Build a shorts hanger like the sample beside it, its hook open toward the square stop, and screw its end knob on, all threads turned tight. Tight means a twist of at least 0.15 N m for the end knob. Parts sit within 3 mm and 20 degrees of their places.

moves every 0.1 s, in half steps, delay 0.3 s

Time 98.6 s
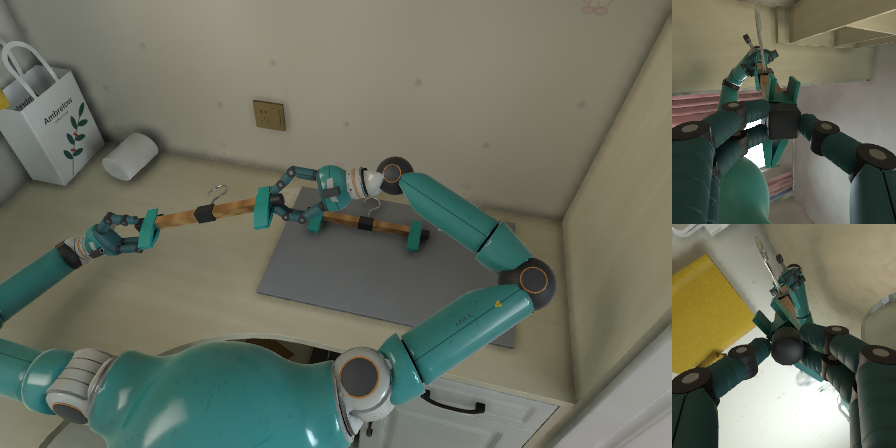C547 R471664421405530507524585453024t500480645i512521646m488521646e579664368 L389690427588452497452412504021t500519645i512481646m488481646e314703360

R502500500611464495500
R502500498611464493500 L500498500
R500500498613464493500e498534519
R500500500613464493500
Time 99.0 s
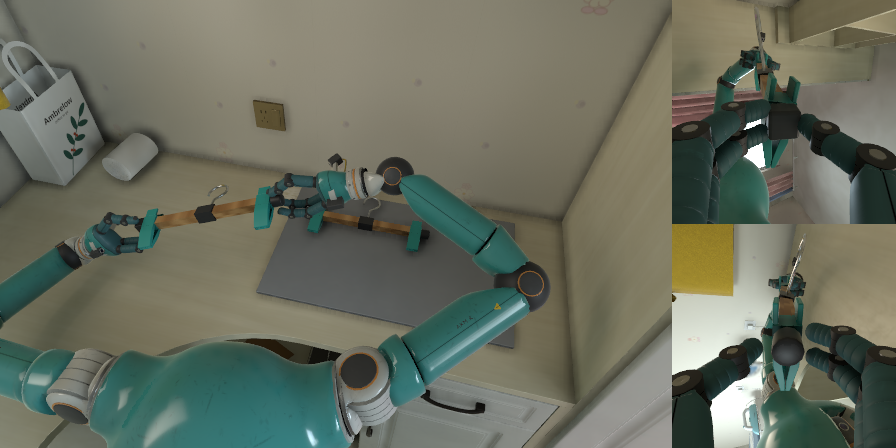C547 R471664421405531506531591527034t500474645i512525646m488526646e580670371 L389690427588452497452412504021t500519645i512481646m488481646e314703360

R502502502611464495500
R502502500611464493500
R500502498613462493500e490532520
R500500500611464493500
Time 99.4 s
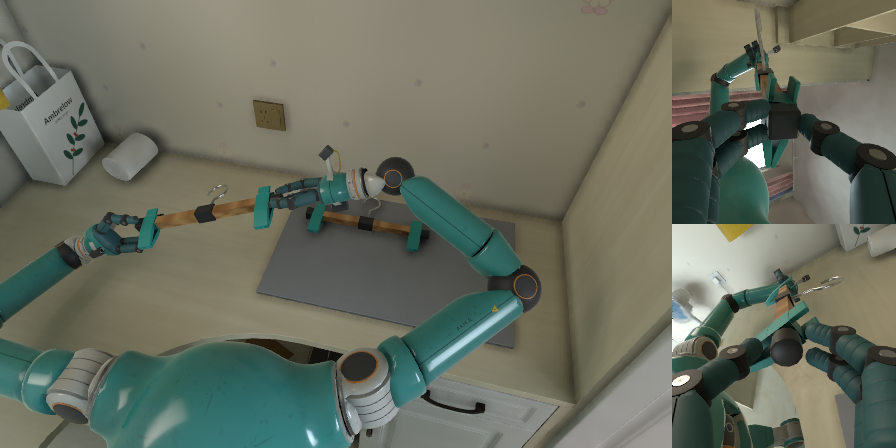C547 R471664421405531507518537591034t500474645i512525646m488526646e579677375 L389690427588452497452412504021t500519645i512481646m488481646e314703360

R500500500613464493500
R500500500611464493500e486538523
R500500502611464493500
R500502502611464493500e483540524
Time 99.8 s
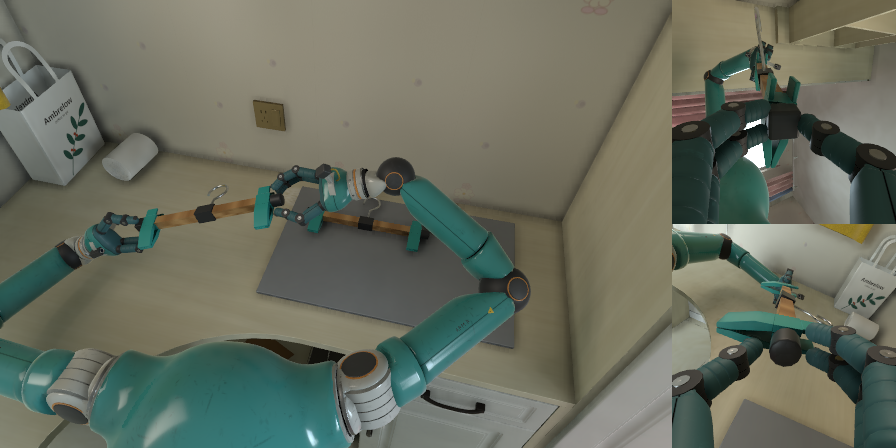C547 R471664421405531507492456590034t500474645i512525646m488526646e578684379 L389690427588452497452412504021t500519645i512481646m488481646e314703360

R500502502613464493500
R500500500613464493500e477538525
R500498500611464493500
R500498500613464493500
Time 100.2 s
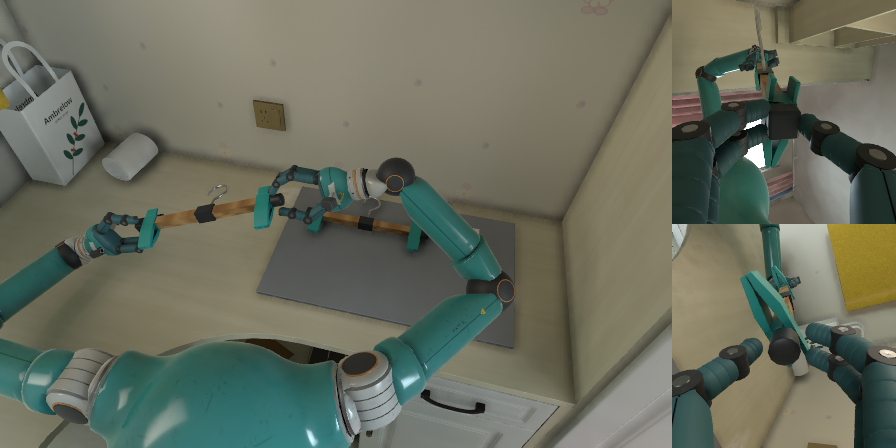C547 R471664421405531507471407524034t500474645i512525646m488526646e574693384 L389691427588452497452412504021t500519645i512481646m488481646e314703360

R500500502613464493500e470534525
R500500502613464493500
R500498500613464493500
R500498500613464493500e470526521
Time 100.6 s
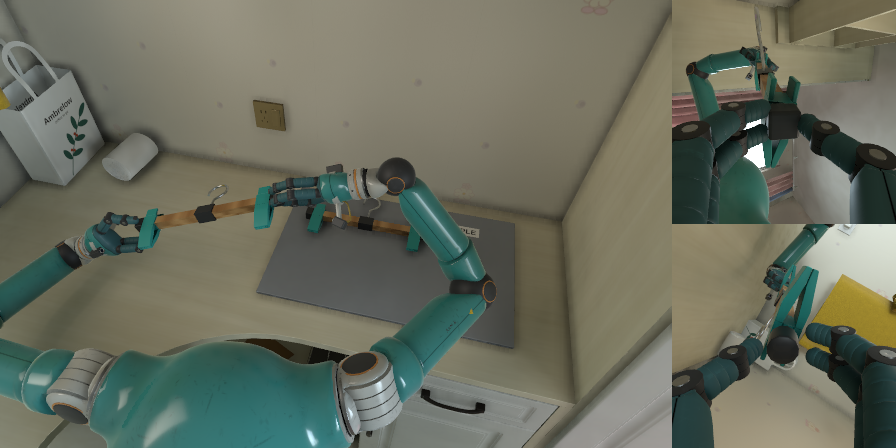C547 R471664421405531507471424442034t500474645i512525646m488526646e569701390 L389690427588452497452412504021t500519645i512481646m488481646e314703360

R500498500613464493500
R500498500613464493500
R500498500609466494500
R500500500591470494500
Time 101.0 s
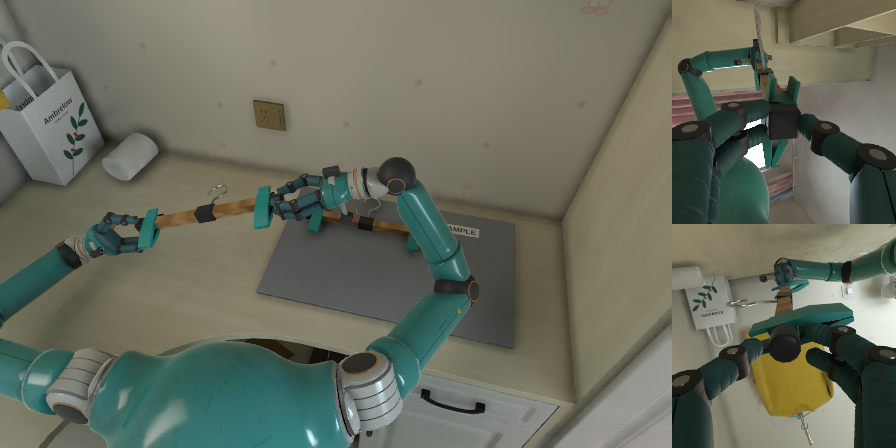C547 R471664422405530507491496400034t500474645i512525646m488526646e562708395 L389690427588452497452412504021t500519645i512481646m488481646e314703360

R500500498566478494500
R500498498538488498500
hold
hold
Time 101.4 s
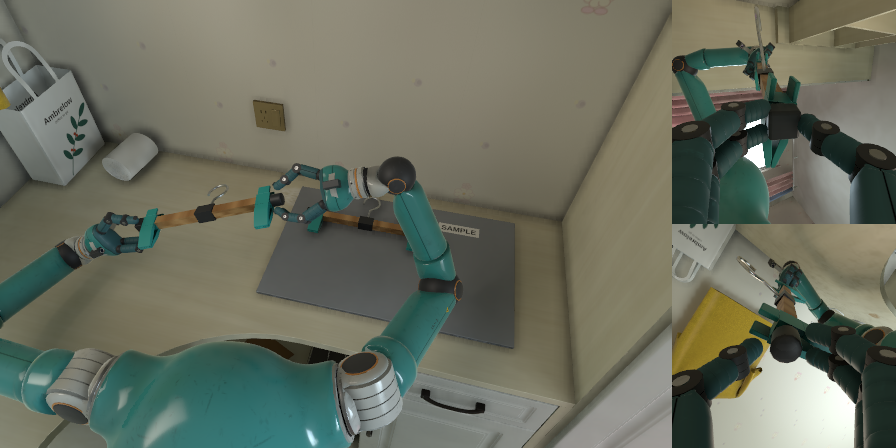C547 R471664422405531507515562423034t500474645i512525646m488526646e555712399 L389690427588452497452412504021t500519645i512481646m488481646e314703360

R500500500500500500500
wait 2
R498502500506498499500t500504500i500496500m500496500
R498502502514494499500t500505500
R500502502522492498500i500496500m500496500
R500500500524492499500t500505500i500496500m500496500
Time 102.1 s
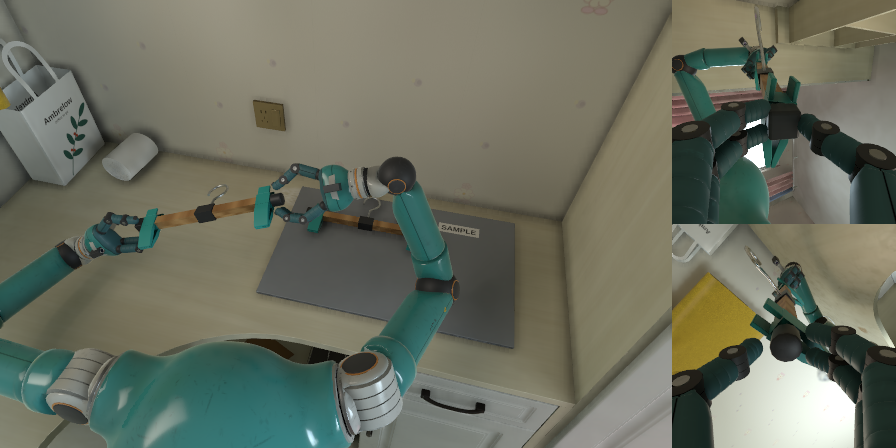C547 R471663421405530507517570431034t500474645i512525646m488526646e554713400 L389690427588452497452412504021t500519645i512481646m488481646e314703360

R500500498516496499500t500504500i500496500m500496500
R500500500502500500500t500504500i500496500m500496500
R500500500476508501500t500504500i500496500m500496500e513492495
R498500500447516503500t500502500i500496500m500496500
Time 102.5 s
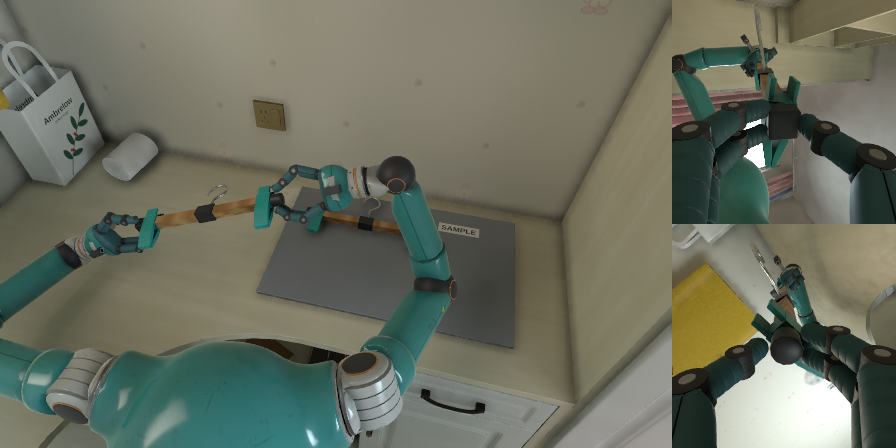C547 R471664422405531506522579443025t500479645i512521646m488521646e552714401 L389690427588452497452412504021t500519645i512481646m488481646e314703360

R498502500419526504500t500501500i500500501m500500501
R498500500399532507500t500509497i500494498m500494498
R500502500389534507500t500519491i500487494m500486494
R500502500387536507500t500525487i500480491m500480491e534478479 Li500520492m500516495
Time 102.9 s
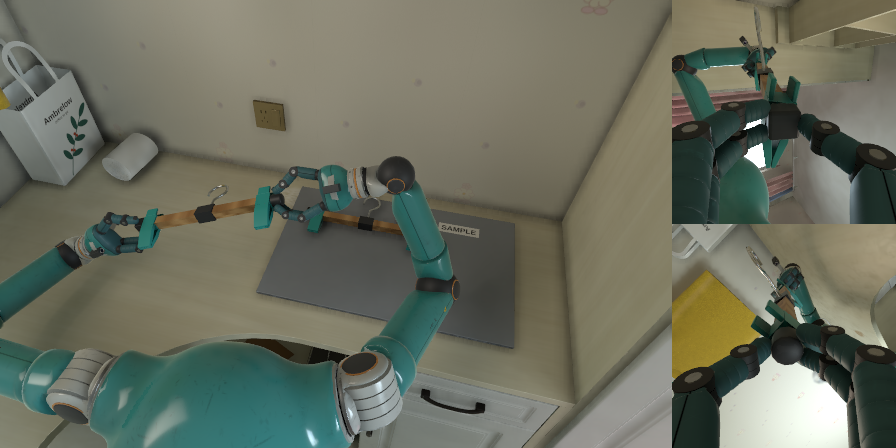C547 R471664422405531506518569429018t500482646i512518647m488518647e554713400 L389691427588452497452412504021t500519645i512481646m488481646e314703360

R500502500387536507500t500523488
R502502498389534507500
R502502500387536507500t500520491i500483494m500483494
R500500500387536507500t500517493i500486495m500486495e536466474
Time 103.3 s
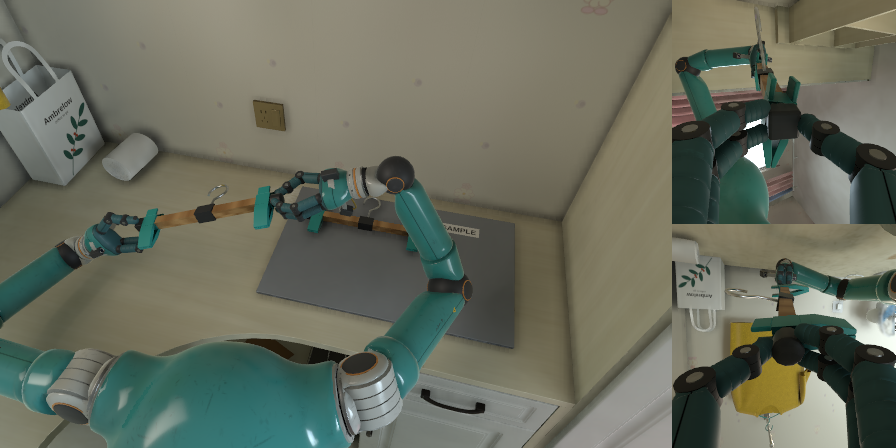C547 R471664422405531506493498400014t500485645i512516646m488516646e560709396 L389690427588452497452412504021t500519645i512481646m488481646e314703360

R500500498389536507500
R500500498389536507500t500516493i500487495m500487495
R500500498387534507500t500519491i500485494m500485494e527462474
R500500498385534507500t500516493i500487495m500487495
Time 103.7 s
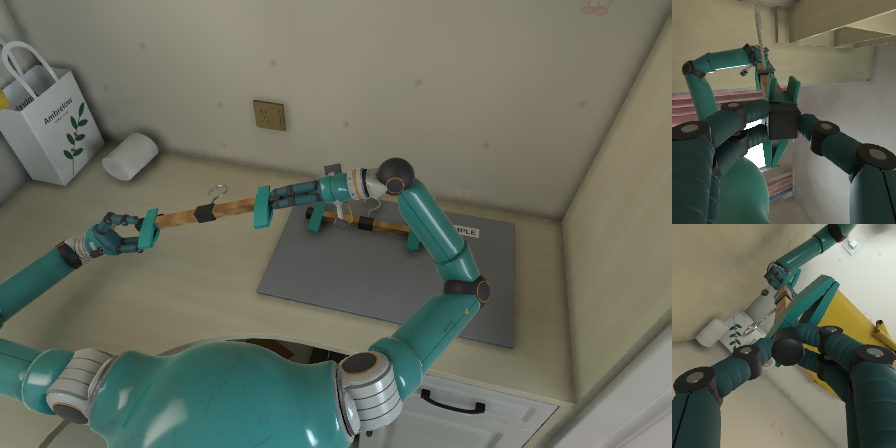C547 R471664422405530506473426438014t500485645i512516646m488516646e567703391 L389691427588452497452412504021t500519645i512481646m488481646e314703360

R500500498387536505500
R500500498389536505500t500518492i500486495m500486495
R500498498389534507500t500520491i500484494m500484494e519456474
R500498498389534507500t500519491i500485494m500485494
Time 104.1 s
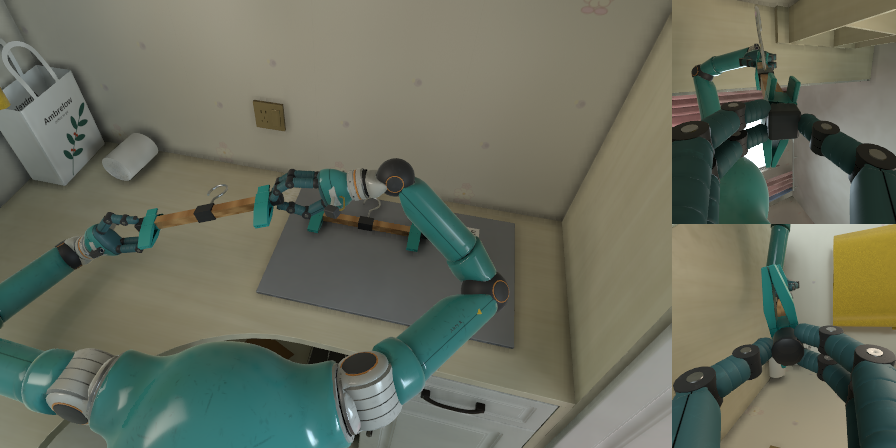C547 R471664421405530506472406520014t500485645i512516646m488516646e573695386 L389690427588452497452412504021t500519645i512481646m488481646e314703360

R500498500387536507500t500516493i500487495m500487495
R500500500387536507500t500518491i500485494m500485494
R500500498389536507500t500517492i500486495m500486495e508462478
R498498498387536505500
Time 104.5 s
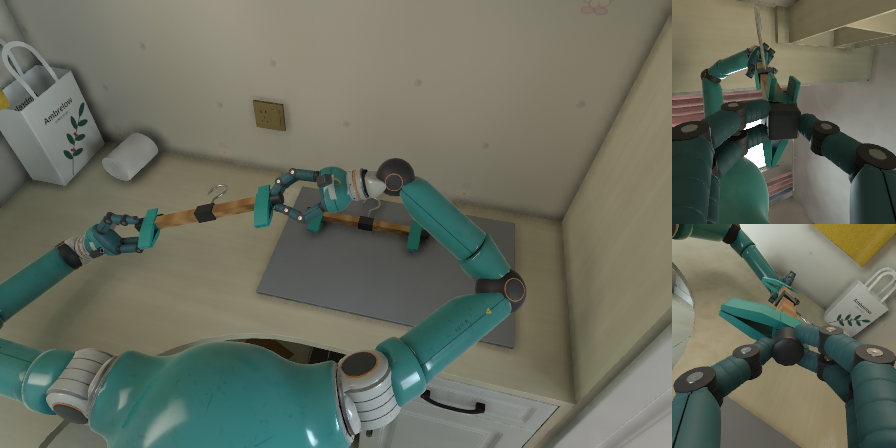C547 R471664421405530506491453588014t500485645i512516646m488516646e577686380 L389690427588452497452412504021t500519645i512481646m488481646e314703360

R498498500389534507500t500520491i500484494m500484494
R500500502387536507500t500517493i500486495m500486495
R500498502387536507500t500516493i500487495m500487495
R500498500389536505500t500517493i500486495m500486495e500470488
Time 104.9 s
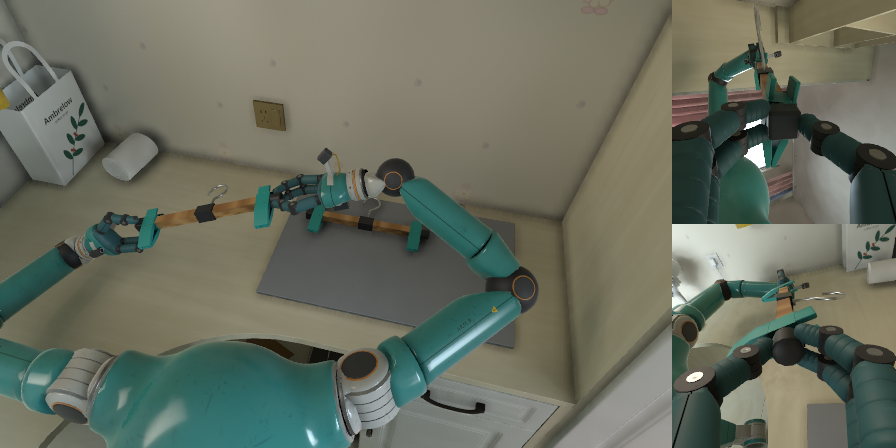C547 R471664421405530507517533593014t500485645i512516646m488516646e579678376 L389690427588452497452412504021t500519645i512481646m488481646e314703360

R498500500389534505500t500516493i500487495m500487495
R498500500391534506500t500517493i500486495m500486495
R500500502409530506500t500520491i500484494m500484494
R500500500431522504500t500519491i500485494m500485494
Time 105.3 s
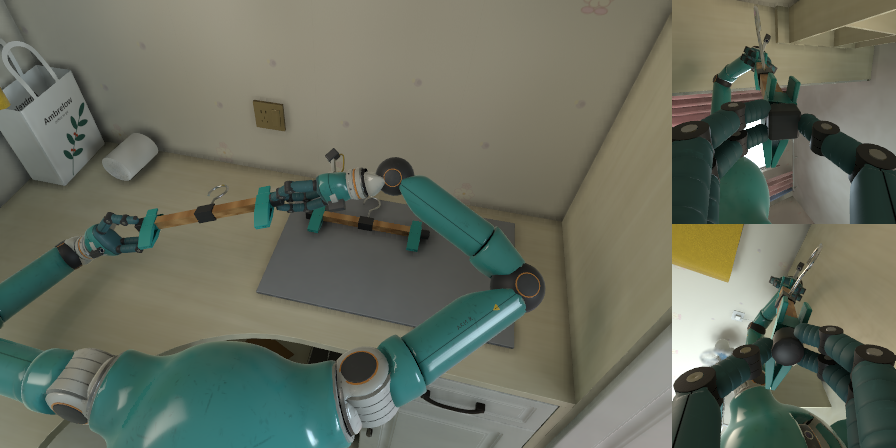C547 R471664421405531507531589532014t500485645i512516646m488516646e580673373 L389691427588452497452412504021t500519645i512481646m488481646e314703360

R500500500462512502500t500516493i500487495m500487495
hold
hold
hold
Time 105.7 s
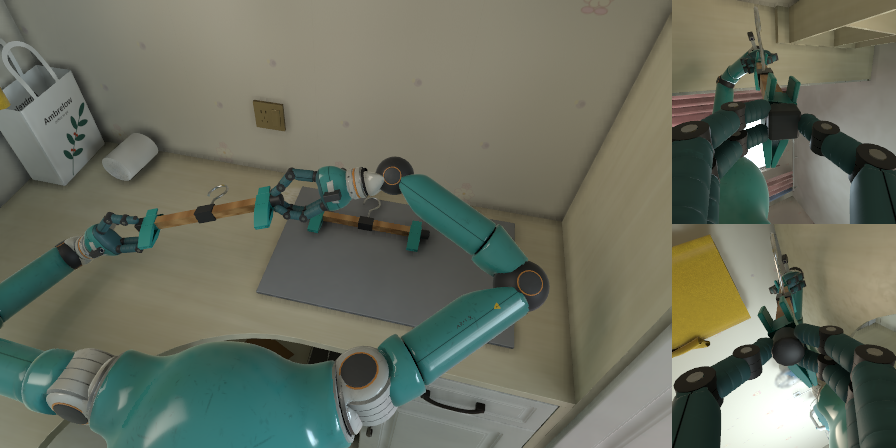C547 R471664422405530507526589463014t500485645i512516646m488516646e580670372 L389690427588452497452412504021t500519645i512481646m488481646e314703360

R500500498490504500500t500508497i500493498m500493498
R500500498480506500500t500501500i500499500m500499500
R500500500484504501500t500499500i500501500m500501500
R498500500498500500500t500498500i500503500m500503500
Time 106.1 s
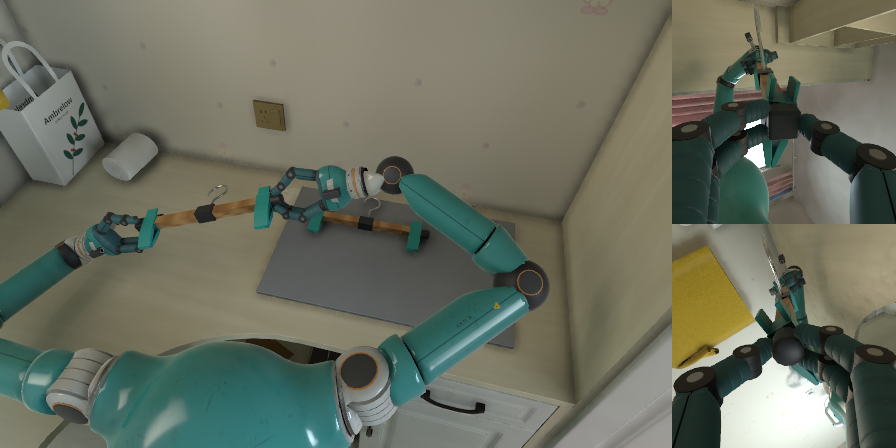C547 R471664422405531507525587457014t500485645i512516646m488516646e580670372 L389690427588452497452412504021t500519645i512481646m488481646e314703360

R498500500524492499500t500497500i500504500m500504500e502498498
R500500498553484497500t500492500i500508500m500508500
R502500498581474496500t500492500i500507500
R500500498601468493500m500504500
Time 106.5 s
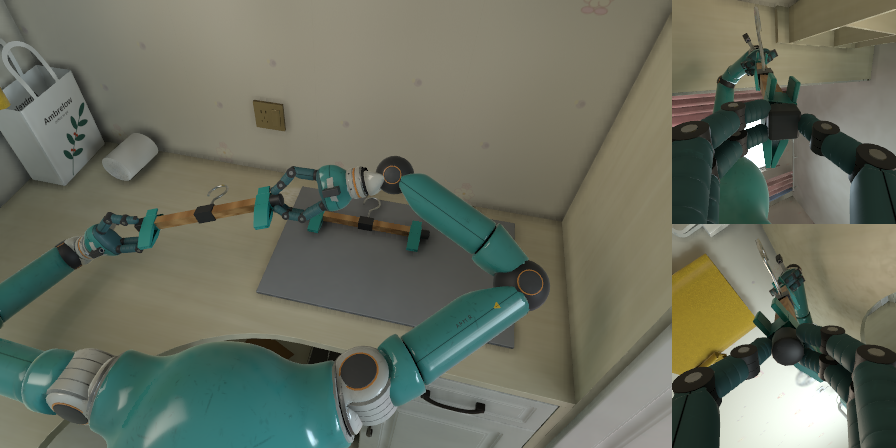C547 R471664422405531506523583449019t500482645i512518646m488518647e580669372 L389690427588452497452412504021t500519645i512481646m488481646e314703360

R500500500609466494500i500501500
R500500498611464495500e498520511
R502500500613464495500
R502500500613464493500
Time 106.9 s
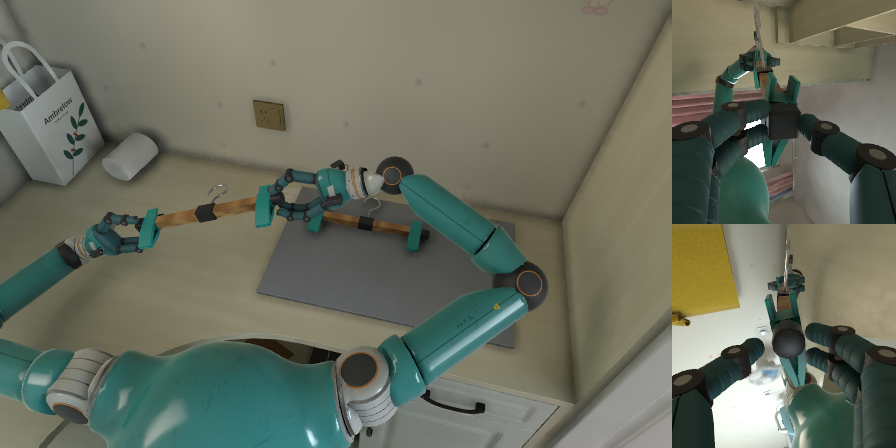C547 R471664421405531507531595504034t500474645i512526646m488525647e580672373 L389690427588452497452412504021t500519645i512481646m488481646e314703360

R500502500613464493500e499526513
R500502500611464495500
R500502498613464495500
R502502500613464493500e493536518
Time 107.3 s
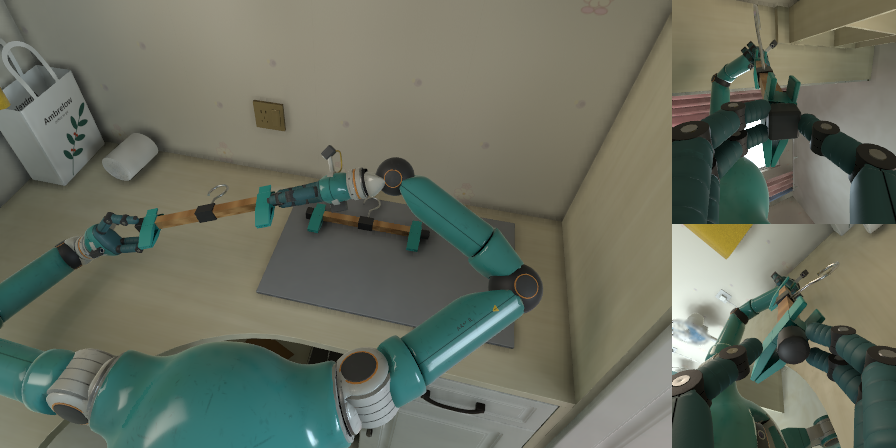C547 R471664421405531507524557579035t500474645i512525646m488525647e579677375 L389690427588452497452412504021t500519645i512482646m488481646e314703360

R502502500613464493500
R500500500613464493500
R500500500611464493500e483538526
R500500502613464495500
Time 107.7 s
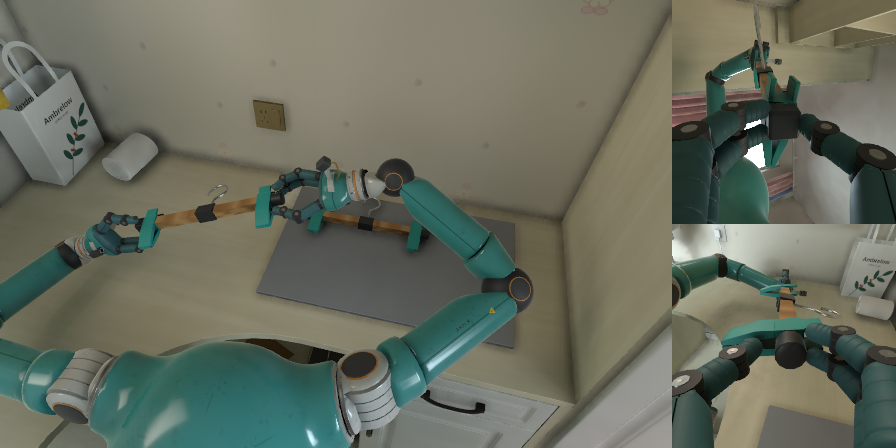C547 R471664421405530507500478598035t500474645i512525646m488525647e578684379 L389691427588452497452412504021t500519645i512482646m488481646e314703360

R500502502613464495500e482540522
R500502502613464493500
R500500500613464493500
R500500502611466493500e473538526
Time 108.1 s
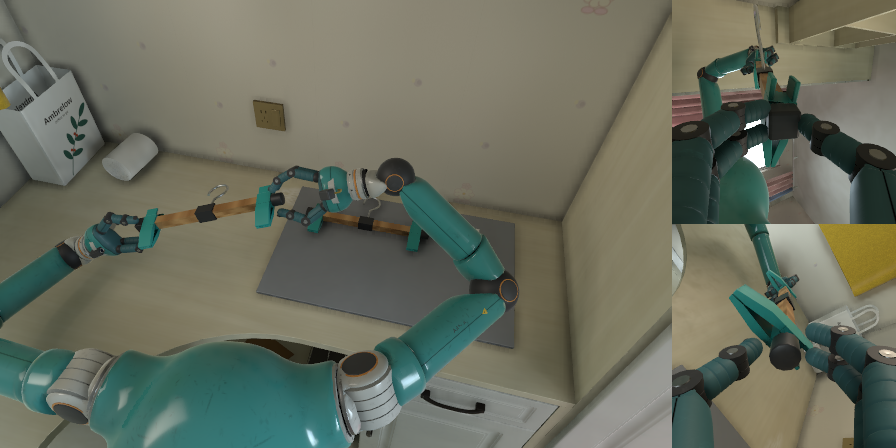C547 R471664421405530506476415546035t500474645i512525646m488525647e575693384 L389690427588452497452412504021t500519645i512482646m488481646e314703360

R500498502613466493500
R500498500613464493500
R500498500613464493500e468528523
R500498500613464493500
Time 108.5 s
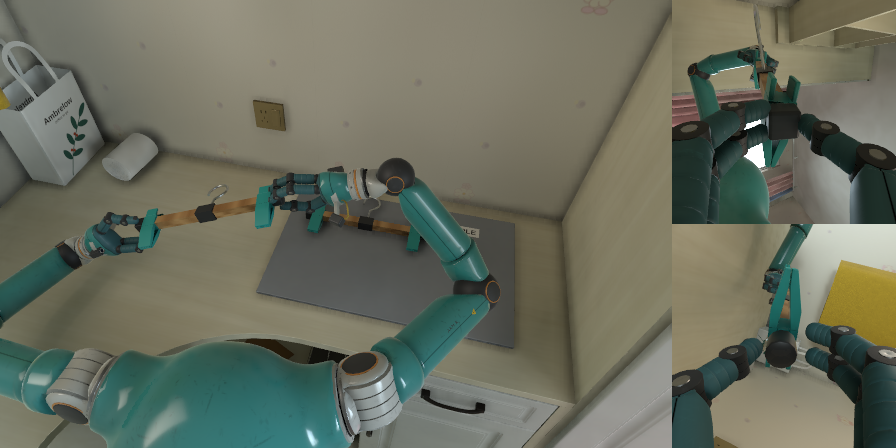C547 R471665422405530506470412462035t500474645i512525646m488525647e569701389 L389691427588452497452412504021t500519645i512482646m488481646e314703360

R500498500613464493500
R498500500611464493500
R498498500611464493500e471518518
R500498498609466494500
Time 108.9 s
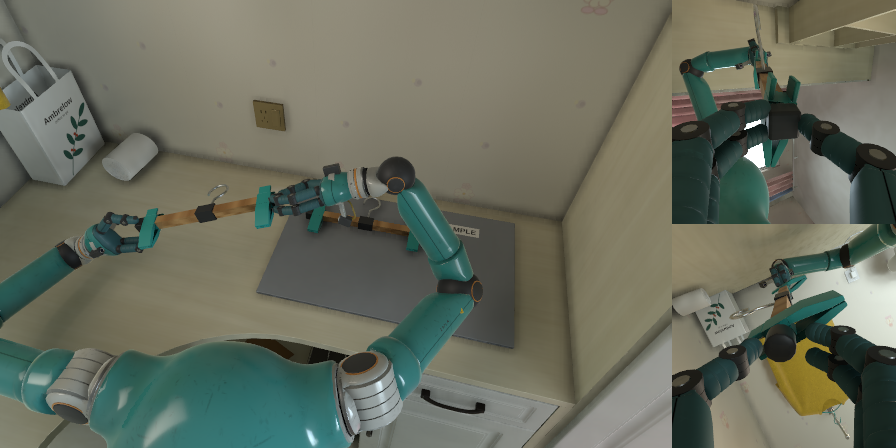C547 R471664422405531506485474405035t500474645i512525646m488525647e562707395 L389690427588452497452412504021t500519645i512482646m488481646e314703360

R500498498593472495500
R500498498571478496500
R500500500538486498500
R500500500512496500500
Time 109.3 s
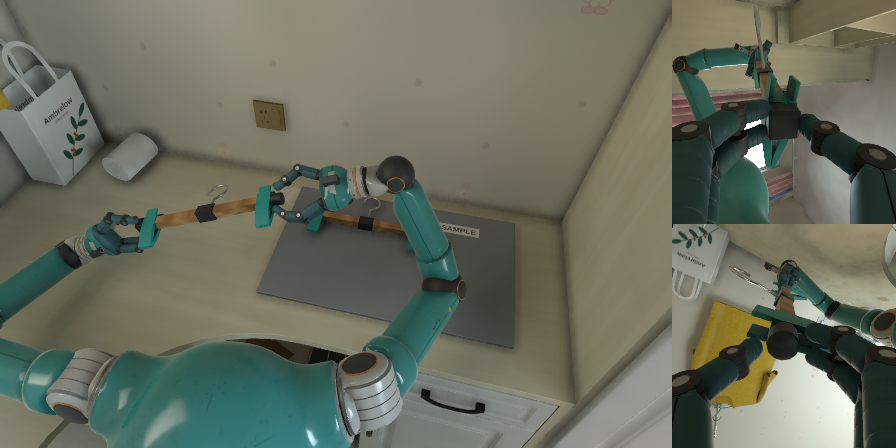C547 R471664422405531506511551415035t500474645i512525646m488525647e556712399 L389691427588452497452412504021t500519645i512482646m488481646e314703360

R500500500502500500500
hold
Rt500504500i500496500m500496500
R501504504506496501500t500505500i500495500m500495500
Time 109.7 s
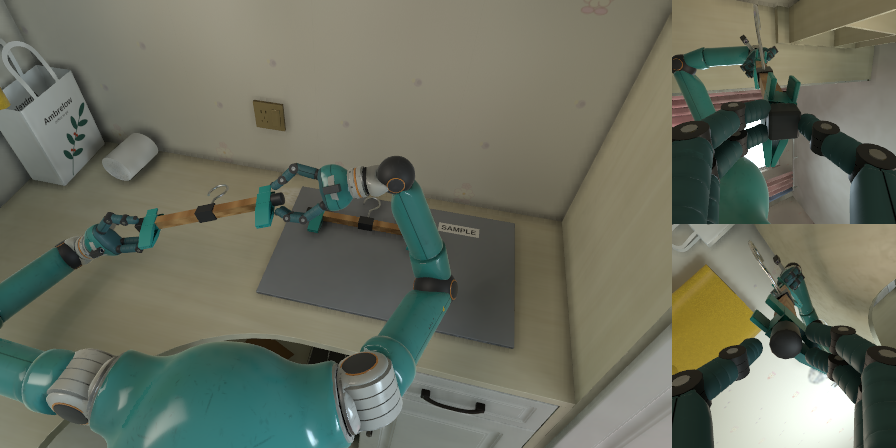C547 R471664422405531506520576438035t500474645i512525646m488525647e553713400 L389690427588452497452412504021t500519645i512482646m488481646e314703360

R504506507515492501500m500495500
R503504505520492500500t500505500i500495500m500495500
R500500502522492499500t500505500i500495500m500495500
R500498498516496501500t500505500m500495500
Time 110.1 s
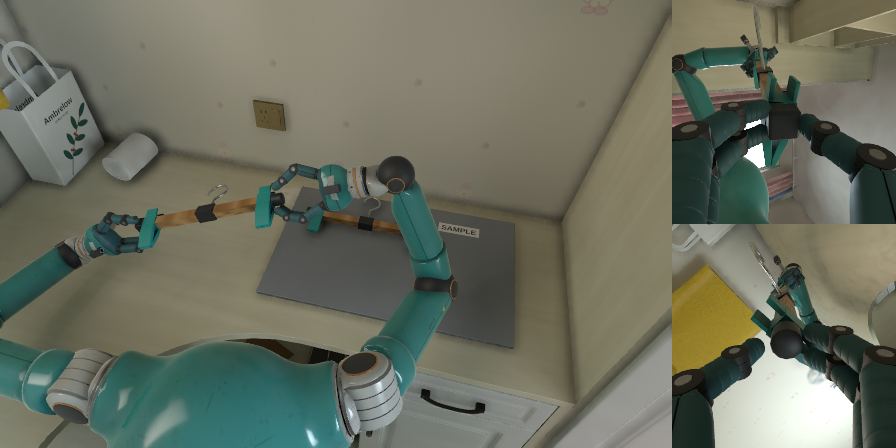C547 R471664422405530506521577440029t500476645i512523646m488523647e552714400 L389690427588452497452412504021t500519645i512482646m488481646e314703360

R500500500502500500500t500505500i500495500m500495500
R498500500476508501500t500504499i500497499m500497499
R498500500447516503500t500513494i500490496m500490496
R498502500417526505500t500522489i500484493m500483492
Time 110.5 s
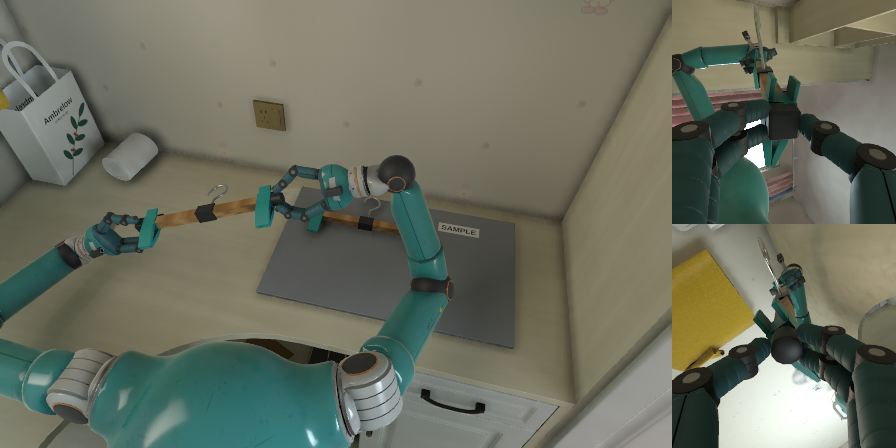C547 R471664423405530505524585452019t500481646i512518647m488518647e551715401 L389690427588452497452412504021t500519645i512482646m488481646e314703360

R500502500397532505500t500524487i500482492m500481491e533482483
R500502500387534505500i500482493m500481492
R500502500387534505500t500523489
R500502500385536505500
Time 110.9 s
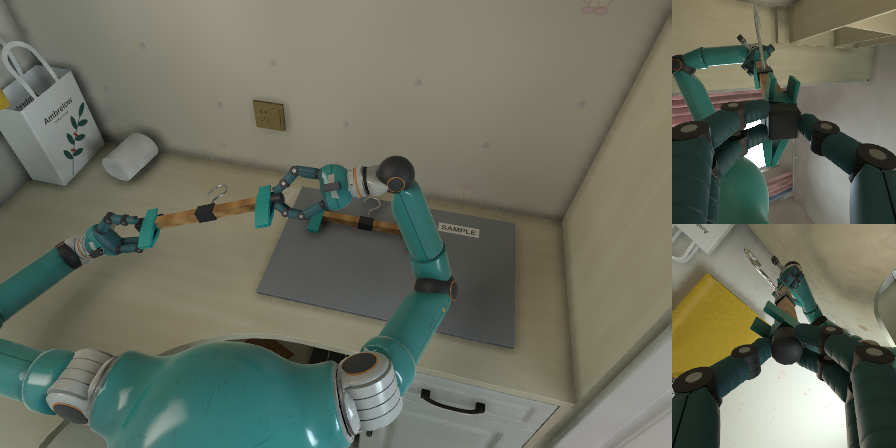C547 R471665423405530506515563423015t500484645i512516646m488516646e554714400 L389690427588452497452412504021t500519645i512481646m488481646e314703360

R500500500385536505500e536472478
R502500500385536505500
R502500500387536505500
R500502498385536505500
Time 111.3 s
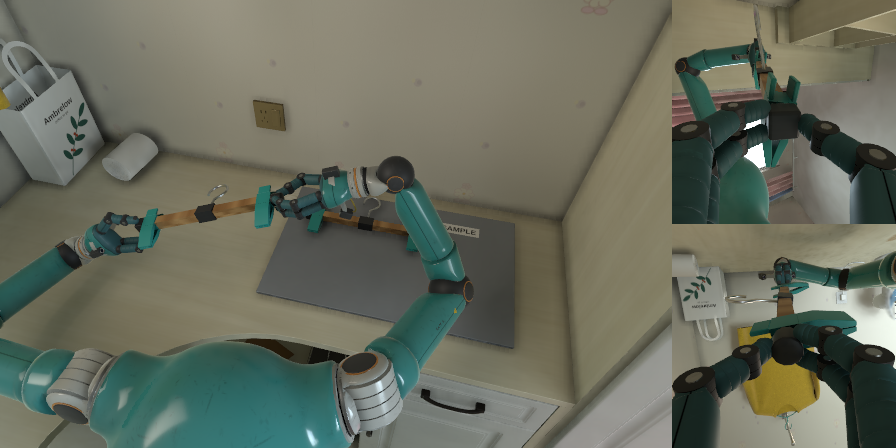C547 R471665423405530505490485402014t500484644i512515646m488516646e561709396 L389691427588452497452412504021t500519645i512481646m488481646e314703360

R500500498385536505500e533462473
R500500498385536505500
R500500498385534505500
R500500498385534505500e525458474
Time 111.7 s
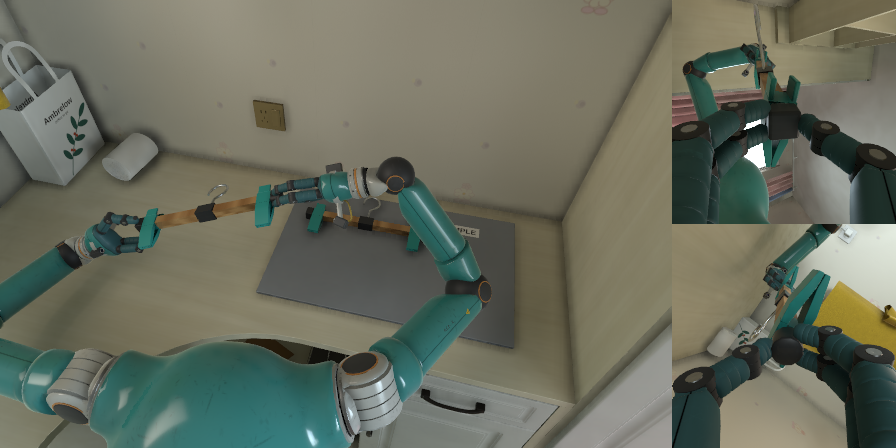C547 R471665423405530505472417452014t500484645i512515646m488515646e568703391 L389690427588452497452412504021t500519645i512481646m488481646e314703360

R500500498386534503500
R500498498384536503500
R500498498387536505500e517454474
R500500498385536505500
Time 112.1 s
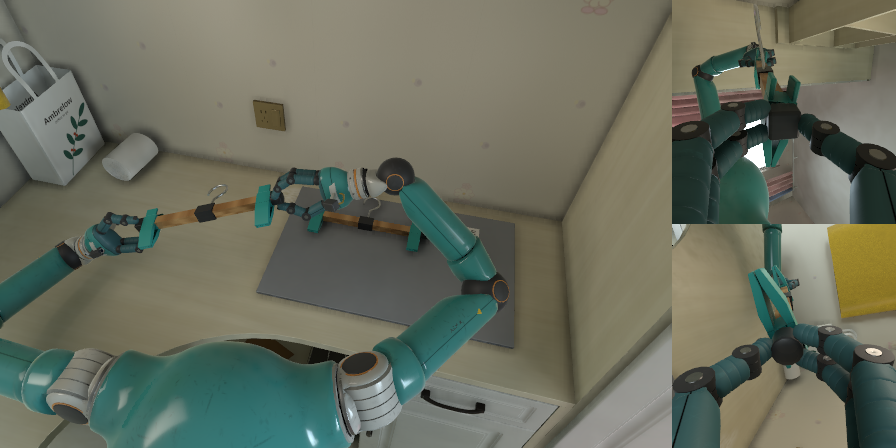C547 R471665423404529505475411537014t500484645i512515646m488516646e574695385 L389691427588452497452412504021t500519645i512481646m488481646e314703360

R500500498385536505500
R500498500387534505500 Lt500473486i500519493m500517495
R498498500385534505500e505462483
R498498500384534503500
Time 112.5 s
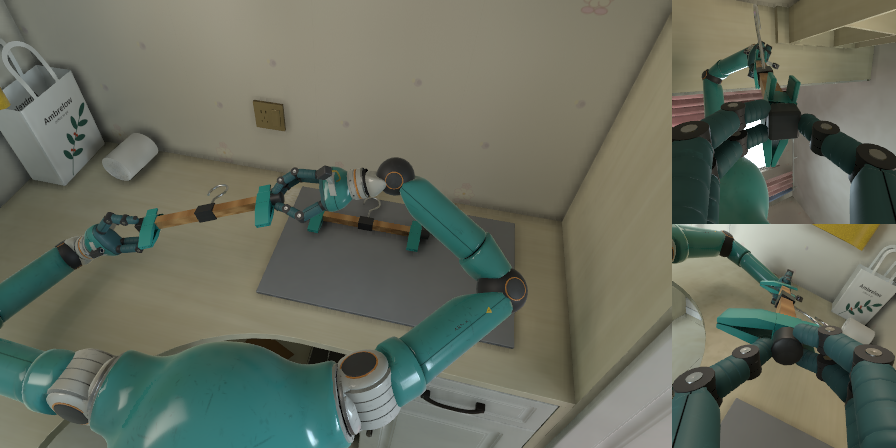C547 R471665422405530506497470595014t500484645i512515646m488515646e578685380 L389690427588452497452412504021t500519645i512481646m488481646e314703360

R500498500384536503500
R500500500385536505500
R500500500387536505500
R498500502385536505500e501474487
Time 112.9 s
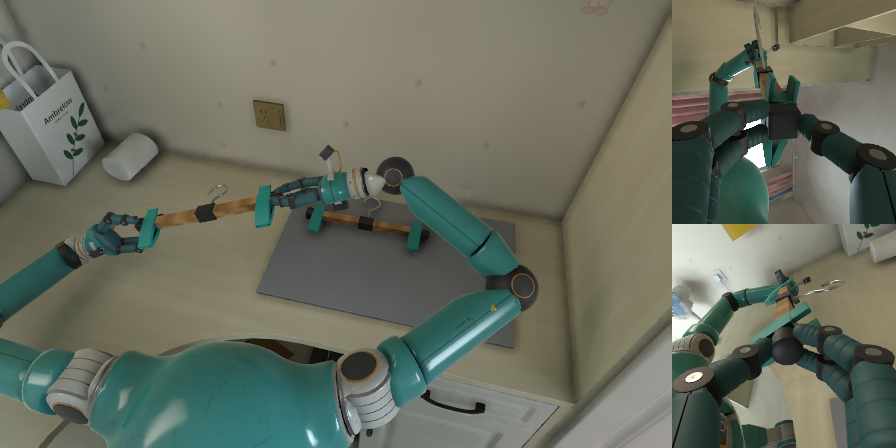C547 R471664422405530505521552583014t500484645i512515646m488515646e579678376 L389690427588452497452412504021t500519645i512481646m488481646e314703360

R498500500389534505500
R500500500407528505500
R500500500429522502500
R500500500462512502500
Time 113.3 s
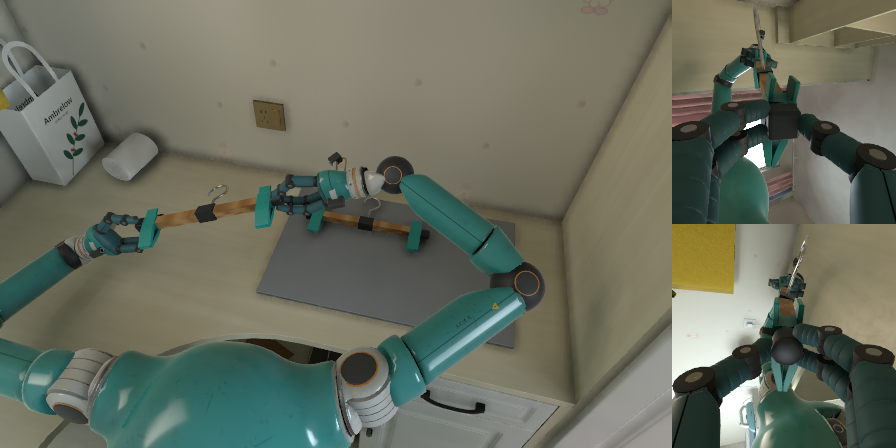C547 R471664423405530506530595509014t500484645i512515646m488515646e579672373 L389690427588452497452412504021t500519645i512481646m488481646e314703360

hold
R500500500498500500500
R500500500
R498500500498502500500t500518492i500487495m500486495
